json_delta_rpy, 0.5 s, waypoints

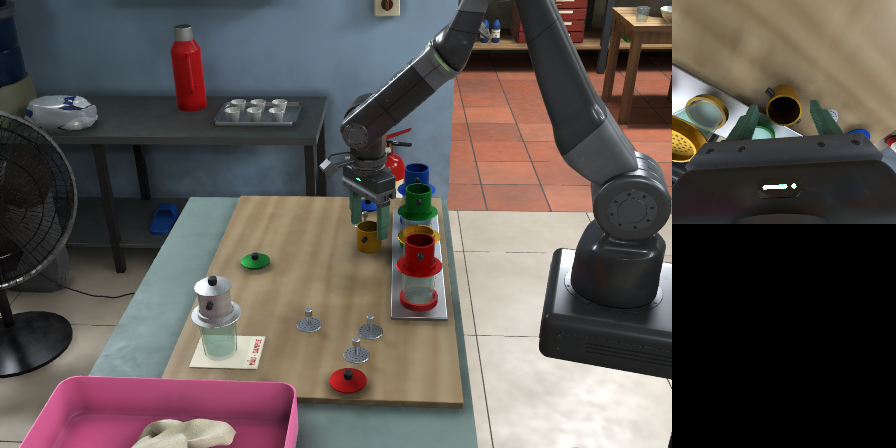R 522 -32 63, -1 0 -100, 81 -59 -1, 74. Base. Camera 151 1195 748, 30 -83 -47, -95 -33 -2

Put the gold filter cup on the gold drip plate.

{"arm": {"position": {"x": 0.0, "y": 0.0, "z": -10.0}, "rotation": {"roll": -0.2, "pitch": 0.0, "yaw": -0.8}}, "base": {"forward": 0.1, "left": 0.0, "turn_left": 0.0}}
